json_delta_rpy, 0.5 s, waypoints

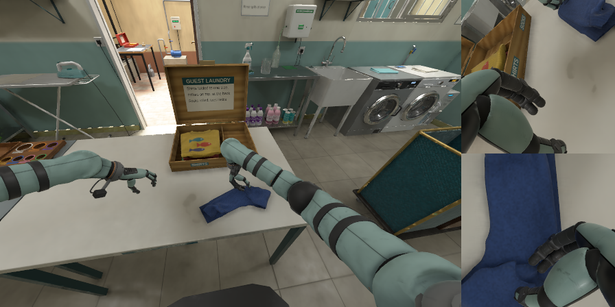R 503 -142 854, -39 -67 -63, 32 55 -77, 28, tips 13 19 104, 18 59 105, 3 61 105. L 515 250 913, -1 0 -100, -50 87 0, 43, tips 13 -12 105, 18 -67 106, 4 -67 105. Base. Head -9 37. Camera 128 -11 1410, 73 -12 -68, -15 -99 2

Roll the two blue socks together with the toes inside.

{"right": {"position": {"x": 0.5, "y": 0.8, "z": 22.6}, "rotation": {"roll": 15.7, "pitch": -8.6, "yaw": -0.6}, "grip": 0.62, "thumb": {"thumb_x": 0.0, "thumb_y": -11.4, "thumb_z": 0.0}, "index": {"index_x": 0.0, "index_y": 11.5, "index_z": 0.0}, "middle": {"middle_x": 0.0, "middle_y": 9.8, "middle_z": 0.0}}, "left": {"position": {"x": -0.1, "y": -0.1, "z": 0.1}, "rotation": {"roll": 0.1, "pitch": 0.0, "yaw": 0.0}, "thumb": {"thumb_x": 0.0, "thumb_y": -0.3, "thumb_z": 0.0}, "index": {"index_x": 0.0, "index_y": -0.2, "index_z": 0.0}, "middle": {"middle_x": 0.0, "middle_y": 0.2, "middle_z": 0.0}}, "base": {"forward": -0.1, "left": 0.0, "turn_left": 0.0}, "head": {"pan": -0.1, "tilt": 0.0}}
